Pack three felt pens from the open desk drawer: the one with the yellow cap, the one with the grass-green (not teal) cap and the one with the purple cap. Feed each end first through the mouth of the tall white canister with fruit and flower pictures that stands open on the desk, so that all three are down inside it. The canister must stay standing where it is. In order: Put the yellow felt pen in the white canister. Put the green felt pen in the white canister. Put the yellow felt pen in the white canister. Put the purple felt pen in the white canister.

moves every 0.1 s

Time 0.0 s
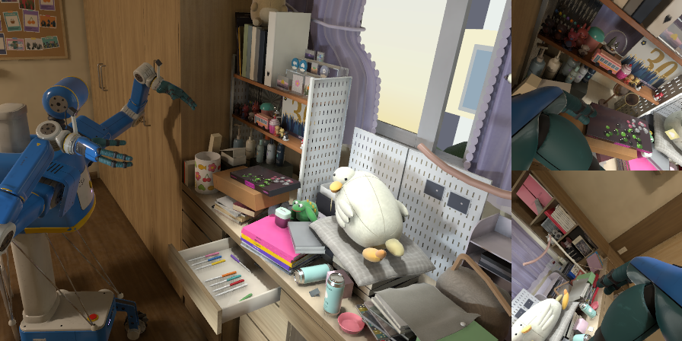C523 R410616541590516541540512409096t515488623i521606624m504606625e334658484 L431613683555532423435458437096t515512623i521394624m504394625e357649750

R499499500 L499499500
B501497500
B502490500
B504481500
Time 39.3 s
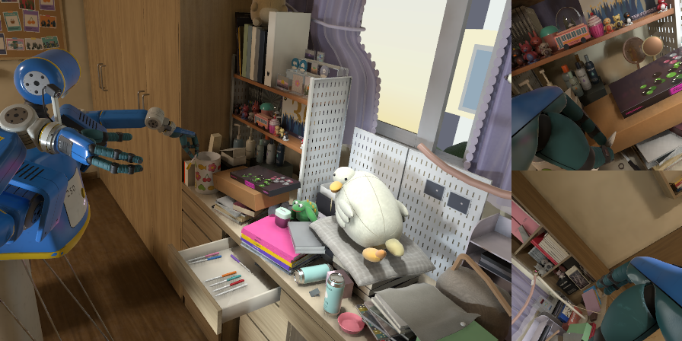C523 R441578448589516542540512409096t515488623i521606624m504606625e366620391 L444664668537591481429514431000t515464625i516443625m507456566e325633658

L503480540492484500500
L507477547492484500500
L510481549492483500500
L513485548492483499500t501493498m500500501e527476507
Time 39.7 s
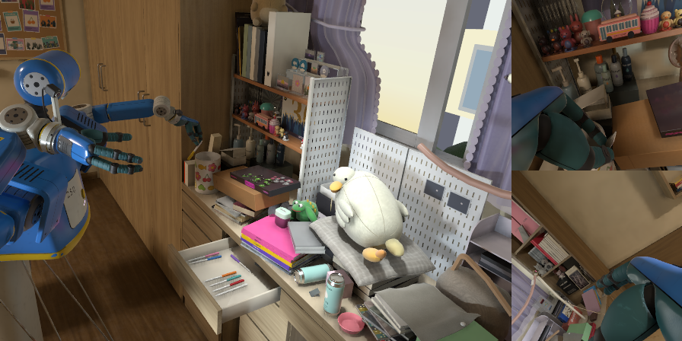C523 R441578448589516542540512409096t515488623i521606624m504606625e366620391 L448656687542588478448504415000t516464625i516443625m507456566e333628660

L516489545493484499500
L518492541493485500500i501506499
L519495536493486500500t500492497i501507498m500500499
L517498529495488500500t500491497i501508497m500499498
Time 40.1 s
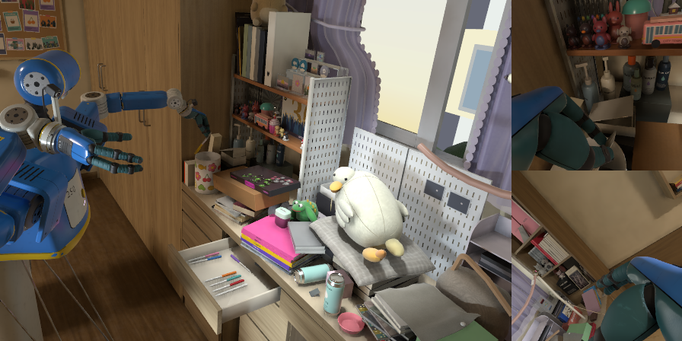C523 R441578448589516542540512409096t515488623i521606624m504606625e366620391 L456653704546586477468493406000t516463624i516442626m507456566e347614661

L513500523496490500500t501490497i502509497m500500497
L510498519497491499500i501507498m500499498e540445482
L508495517498492499500t501494498m500500498
L507500510498494500500t500500501i500501501m499501510
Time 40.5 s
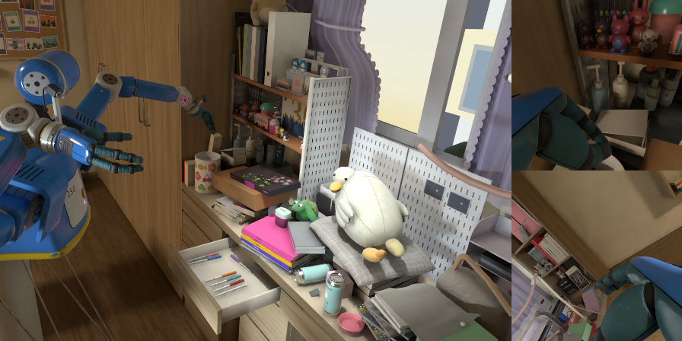C523 R441578448589517542540512409096t515488623i521606624m504606625e366620391 L461653713550584479480487403000t516458623i517447624m507455564e362595655

Li500501501
Li500502500
Lt500499500
Lt500494498i501507498m500500499
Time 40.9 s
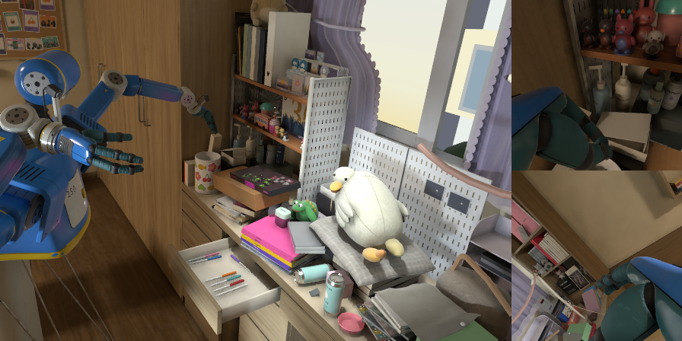C523 R441578448589517542540512409096t515488623i521606624m504606625e366620391 L462653715550584480483486402000t515460624i516447626m506457574e366593654

Lt500496499i501504499m501500497
hold
L498498498m500500497
L494496492502503500500t500498499i500502499m500500499
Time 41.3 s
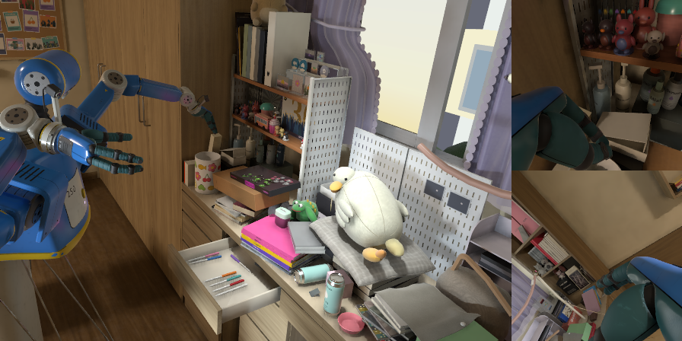C523 R441579448589517542540512409096t515488623i521606624m504606625e366620391 L462653715550584480483487402000t515459624i517448626m507457571e366593654

L491496485504506499500t500501500i499499500m500500502
L492498477505507499500t500502500i499497500m500500504e457553521
L493500474505507499500t500502500e464564519
L491499478506505499500
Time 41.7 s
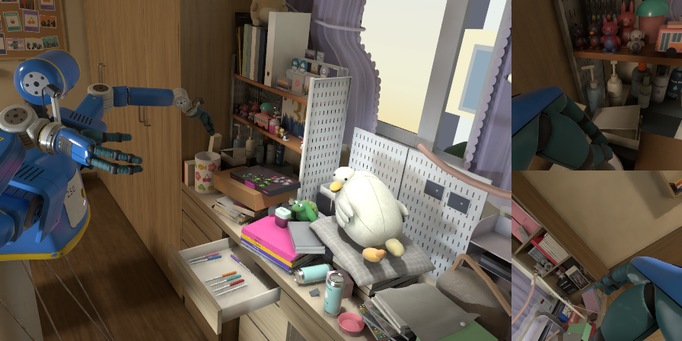C523 R441578448589516542540512409096t515488623i521606624m504606625e366620391 L459653706549585481474493404000t515461624i516446626m506457574e351611661

L492504471506507499500
L493512459507509498500
L494519451508510498500
L496524450507509499500e483518498
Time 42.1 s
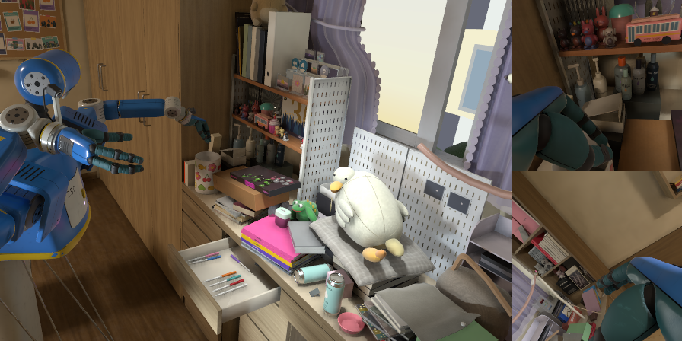C523 R441578448589517542540512409096t515488623i521606624m504606625e366620391 L456659691549586484463504407000t515462624i516445626m506457574e340624662

L499524456507510499500e488511498
L500521466509512498500e490508499
L501518474510513498500e490510497
L501515478511515498500
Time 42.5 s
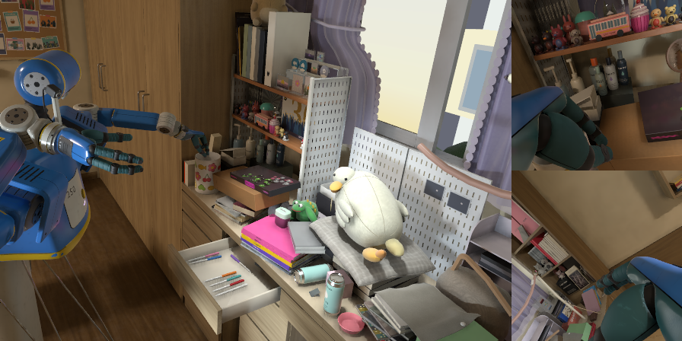C523 R441578448589517542540512409096t515488623i521606624m504606625e366620391 L456668676549586488449517416000t515462624i516445626m506457574e336629661

L501513479512515498500
L500515480512515498500
L501515479512515498500
L501516479512515498500
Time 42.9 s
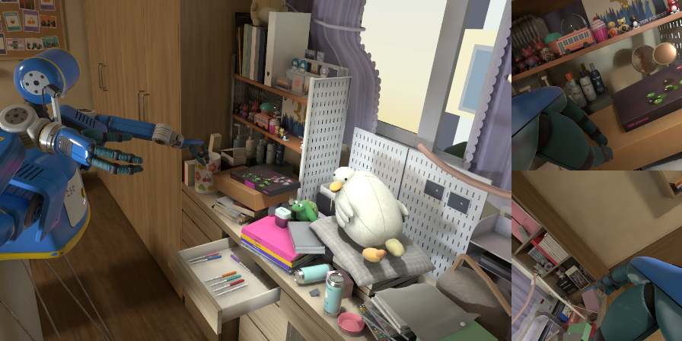C523 R441579448589517542540512409096t515488623i521606624m504606625e366620391 L457675667549587492433532433000t515462624i516445626m506457574e333633660

L501516478512516497500
L501517478512516497500
L502518478512515498500
L502518478511515498500
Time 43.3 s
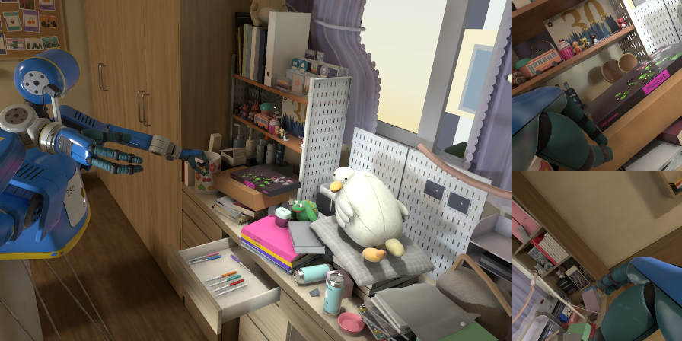C523 R441578448589517542540512409096t515488623i521606624m504606625e366620391 L457683658551586497422545457000t515462624i516445626m506457574e332640659

L502519477512515498500
L502520477512515498500
L503521475512515498500
L504524473512515498500
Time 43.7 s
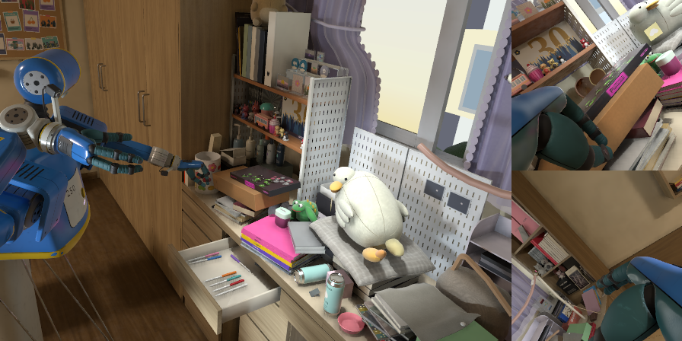C523 R441578448589517542540512409096t515488623i521606624m504606625e366620391 L459692648554584500417553484000t515462624i516445626m506457574e332647657

L504526471512515498500
L504527471512515498500
L504526472512516498500
L504524474511515498500
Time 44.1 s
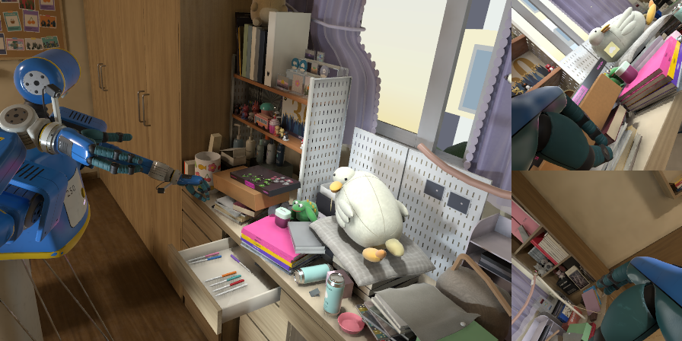C523 R441578448589517542540512409096t515488623i521606624m504606625e366620391 L461703636557582503418556513000t515462624i516445626m506457574e336656655

L504523475511515498500
L504522476512515498500
L504522478512515498500
L504521479512515498500
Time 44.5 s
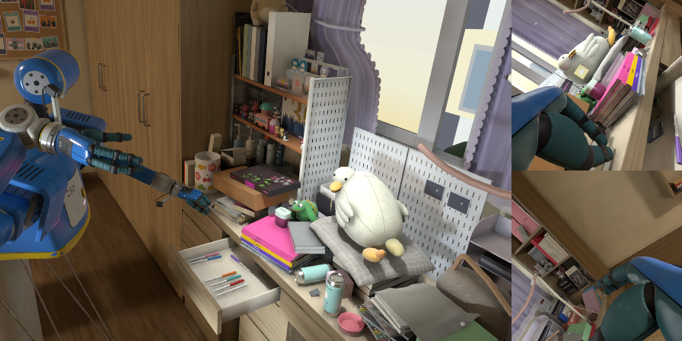C523 R441579448589517542540512409096t515488623i521606624m504606625e366620391 L463713626560580504426554540000t515462624i516445626m506457574e341661654

L504520480512516498500
L504519482512516498500
L505520482511515498500
L506521481511513498500
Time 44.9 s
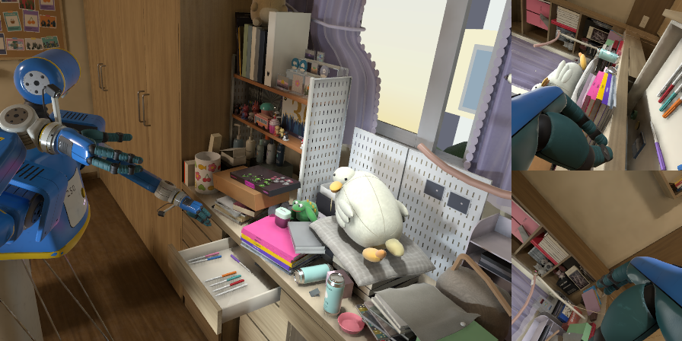C523 R441579448589517542540512409096t515488623i521606624m504606625e366620391 L465722618564577504440547564000t515462624i516445626m506457574e348664654

L509526478510512498500
L514534474509511499500
L519538477509511499500
L523535488510513499500
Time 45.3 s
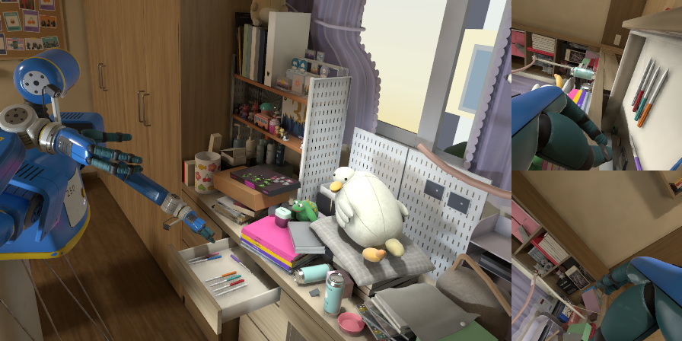C523 R441579447589517542540512409096t515488623i521606624m504606625e366620391 L471736608567574504453538579000t515462624i516445626m506457574e359672649

L524528499511514498500e536511490
L523519506511514498500e533506492
L523516510509511499500
L526513514
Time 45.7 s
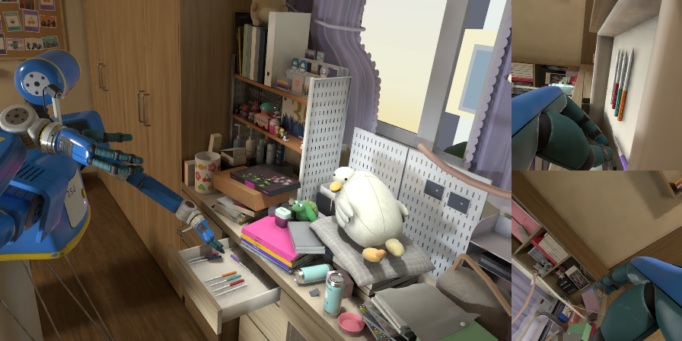C523 R441579448589517542540512409096t515488623i521606624m504606625e366620391 L482747610570572502471527592000t515462624i516445626m506457574e373676645

L527513515
L525510515
L521506513
L516503511
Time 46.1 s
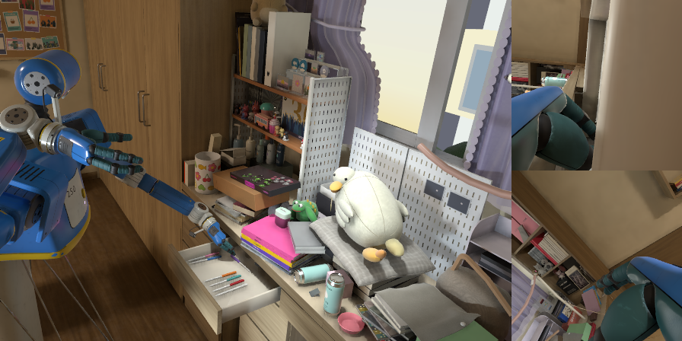C523 R441579447589517542540512409096t515488623i521606624m504606625e366620391 L492752615570572501472526592000t515462624i516445626m506457574e385679638

L510502508
L504500504
hold
hold
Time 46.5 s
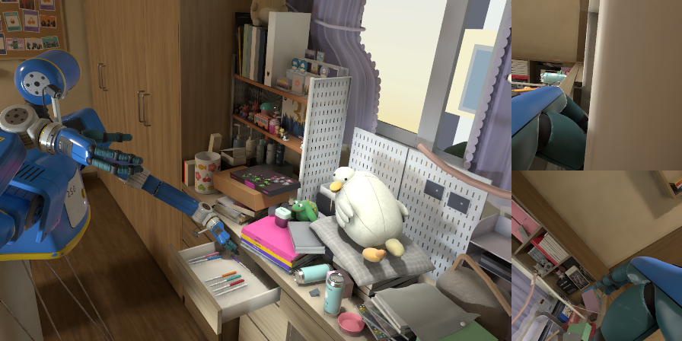C523 R441579447589517542540512409096t515488623i521606624m504606625e366620391 L495752617570572501471526592000t515462624i516445626m506457574e388679636

L499504500
L497509498
L490507493
L482502489
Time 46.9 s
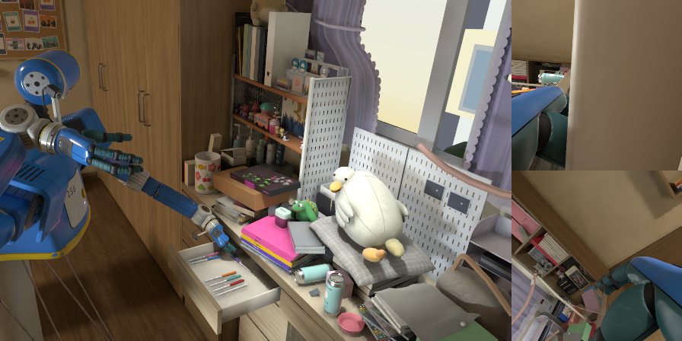C523 R441579447589517542540512409096t515488623i521606624m504606625e366620391 L494755616570572502471526592000t515462624i516445626m506457574e387681635

L478499487
L478498487
L481496488
L485492491
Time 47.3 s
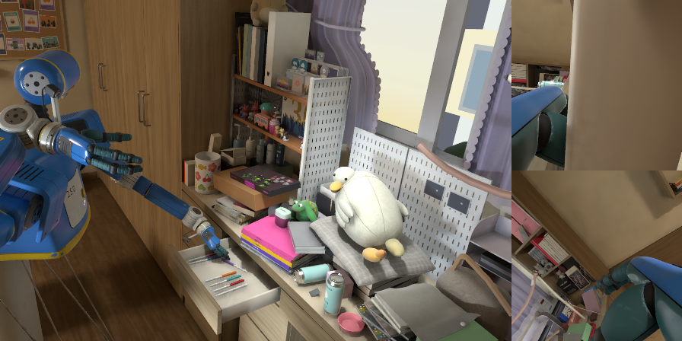C523 R441578447589516542540512409096t515488623i521606624m504606625e366620391 L485755611570572502471526592000t515462624i516445626m506457574e378681639

L493488495
L499486500
L501489501
hold
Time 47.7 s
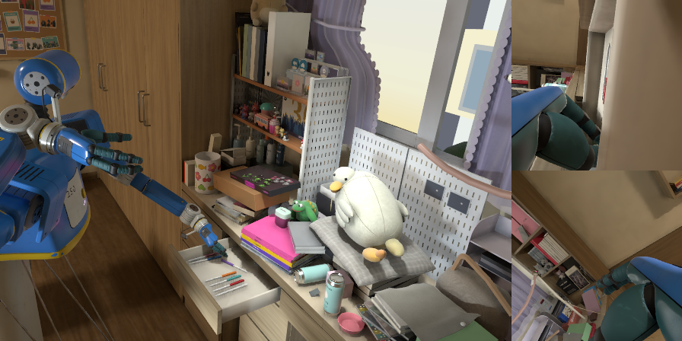C523 R441579447589516542540512409096t515488623i521606624m504606625e366620391 L484751610570572502471526592000t515462624i516445626m506457574e376678642

hold
hold
L499496499498497501500t500512500i499488500
L499493499495494502500
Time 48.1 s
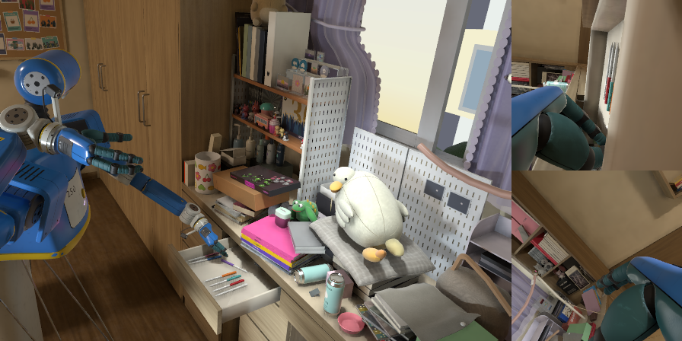C523 R441579447589517542540512409096t515488623i521606624m504606625e366620391 L484750610569573502468527591003t515467624i516440626m506457574e376678642

L498490499492491502500
L498487499491489503500
L497485498490488503500i500498500
L497483497488486504500
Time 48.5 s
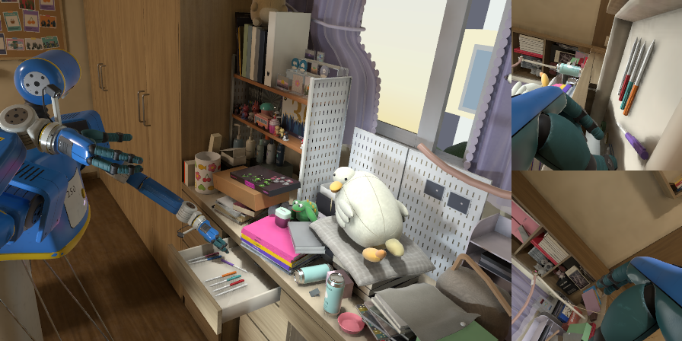C523 R441579447589517542540512409096t515488623i521606624m504606625e366620391 L483745609565576503452537580014t515473624i515433626m506457574e372677644

L496483497488485504500
L497483498488485504500
L497484497488486504500
L497486497488486504500
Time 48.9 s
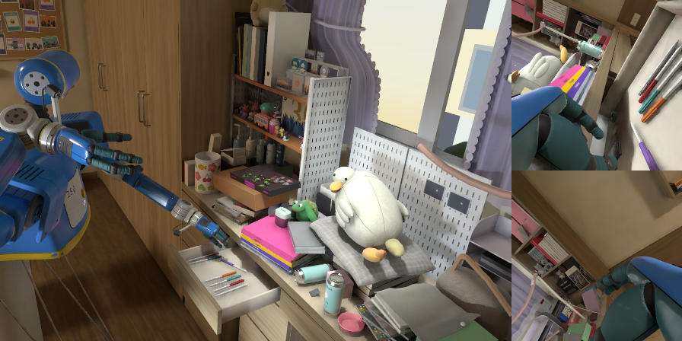C523 R441579447589516542540512409096t515488623i521606624m504606625e366620391 L481739608558581502434546560014t515474624i515433626m506457574e368675646

L497487498488485504500
L497488498488485504500
L497488497488485504500
L497490498488485503500
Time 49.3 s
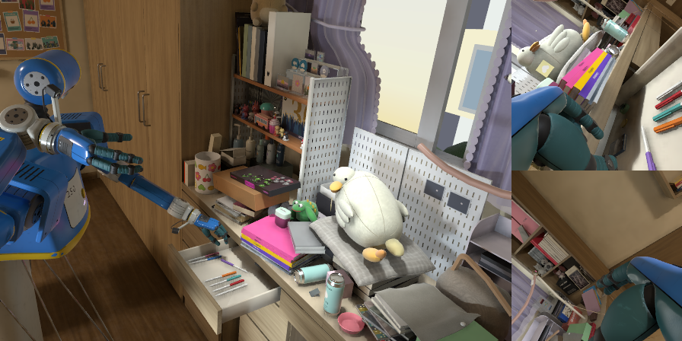C523 R441579447589517542540512409096t515488623i521606624m504606625e366620391 L480734607553585500420549535014t515474624i515433626m506457574e364677646

L497491498488485503500
L497492498488485504500
L497493498488486504500
L497494498488486504500e495509493
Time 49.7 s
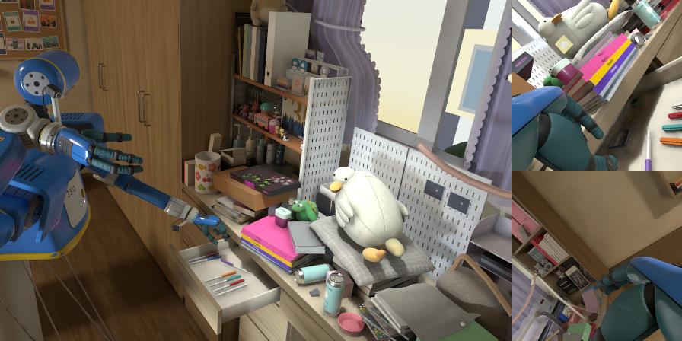C523 R441579447589517542540512409096t515488623i521606624m504606625e366620391 L479732606548588495413548508014t515474624i515433626m506457574e361681643

L497495498488485504500e496510491
L497496499488485504500
L497498499488485504500
L496499498489486504500
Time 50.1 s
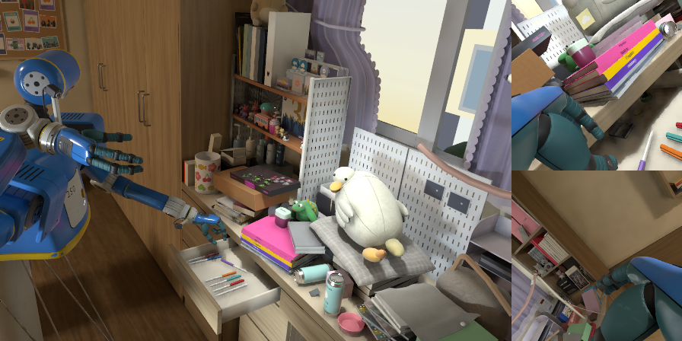C523 R441579447589517542540512409096t515488623i521606624m504606625e366620391 L478731605544589489411541480014t515474624i515433626m506457574e359686638

L496500498489485504500
L497503498488485504500
L497505498488485504500
L497506499488486504500
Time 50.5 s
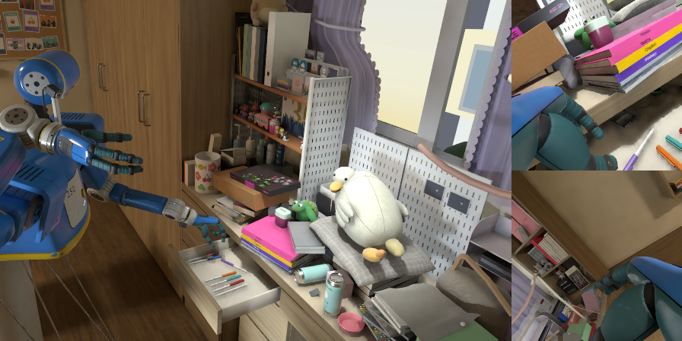C523 R441579447589517542540512409096t515488623i521606624m504606625e366620391 L477733604541590483416529455014t515474624i515433626m506457574e357692631

L497507499488486504500
L497509499488485504500
L497509499488485504500
L498509500488485504500e504510483
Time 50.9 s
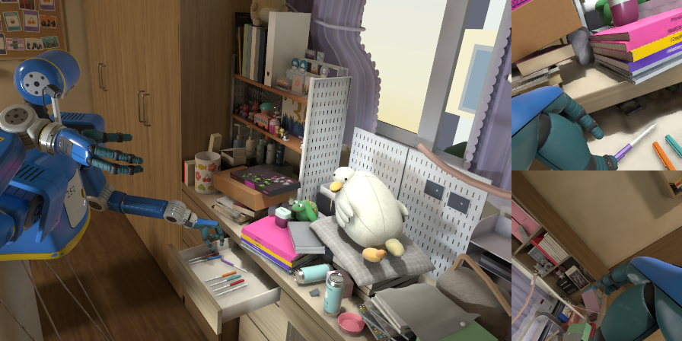C523 R441579447589517542540512409096t515488623i521606624m504606625e366620391 L476737603540588475426514434014t515474624i515433626m506457574e357698622

L499508500489486504500
L501509501490487504500
L504515502492490503500
L508521504496494502500
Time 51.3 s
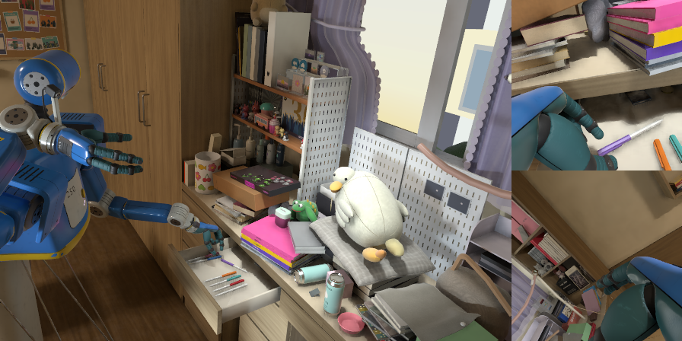C523 R441579447589517542540512409096t515488623i521606624m504606625e366620391 L477743603539587470438501421014t515474624i515433626m506457574e359701616

L512521506
L514520508500500500500
L514515508
L511511507
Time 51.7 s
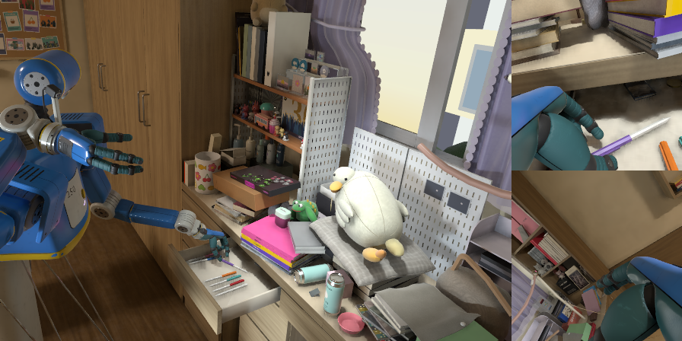C523 R441579447589517542540512409096t515488623i521606624m504606625e366620391 L483751606539587470439500421014t515474624i515433626m506457574e365701614

L506504504
hold
hold
hold
L502503500500497500500
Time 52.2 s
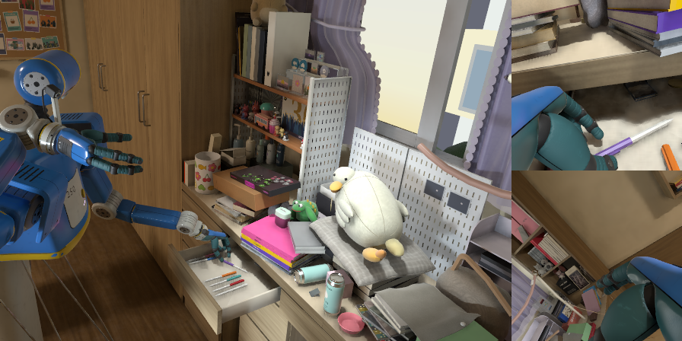C523 R441579447589516542540512409096t515488623i521606624m504606625e366620391 L484752607539587470439500421014t515474624i515433626m506457574e367701613

L505507499500495500500
L504509499
L501508499
L498505500
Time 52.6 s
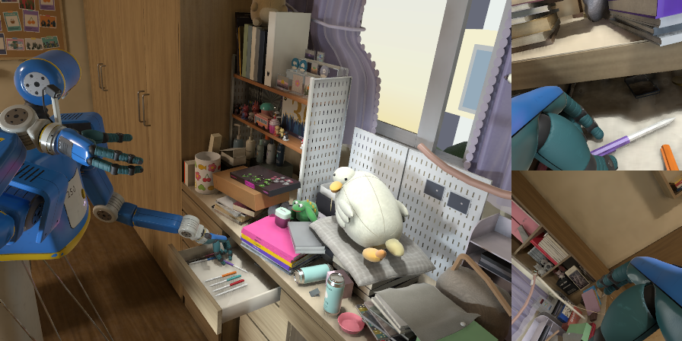C523 R441579447589517542540512409096t515488623i521606624m504606625e366620391 L486756606540587472442500418014t515474624i515433626m506457574e369702610

hold
Lt500495500i500506500
hold
Li500506500
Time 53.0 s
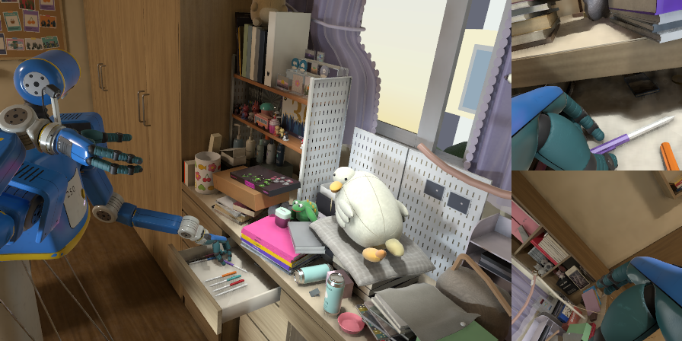C523 R441579447589516542540512409096t515488623i521606624m504606625e366620391 L486756606541587472442500418009t516471624i515436626m506457574e369702610

L500500501t499496500i500506500
Lt499496500i500506500
Lt499496500i501507500
Lt499495500i501507500
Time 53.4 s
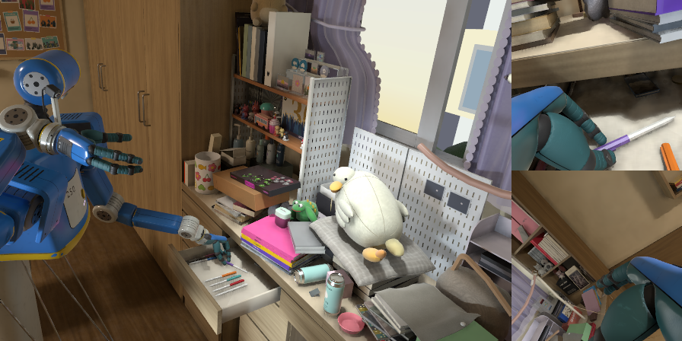C523 R441579447589516542540512409096t515488623i521606624m504606625e366620391 L486756606541587472442500418002t516467625i516443626m506457574e369702610

Lt499495500i501507499
Lt499499500i500504499
Lt500495498i501506498m500500499
Lt500491496i502510496m500500497
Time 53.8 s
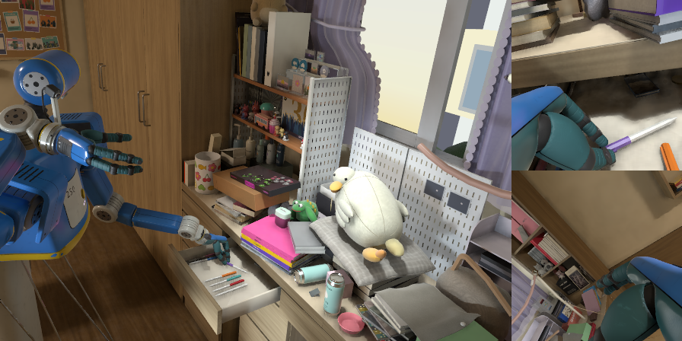C523 R441579447589516542540512409096t515488623i521606624m504606625e366620391 L486756606541587472442500418000t516466625i516446626m506457574e369702610

Lt500488496i502512496
Li502510496m500500497
L499500501i502511496m500500497
Lm500500497
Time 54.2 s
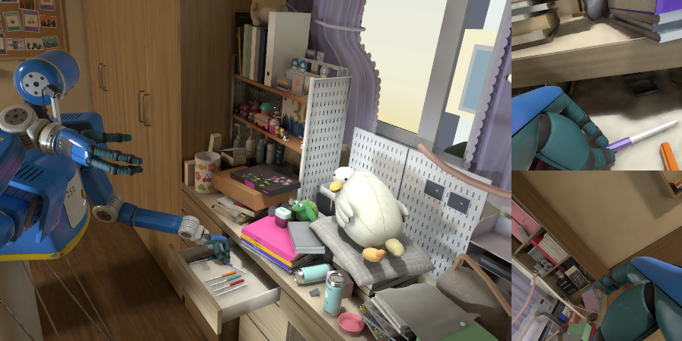C523 R441579447589516542540512409096t515488623i521606624m504606625e366620391 L486756606540587472442500418000t516466624i517447626m506456570e369702610

Lm500500497
hold
L499499501m500500497
L497493500
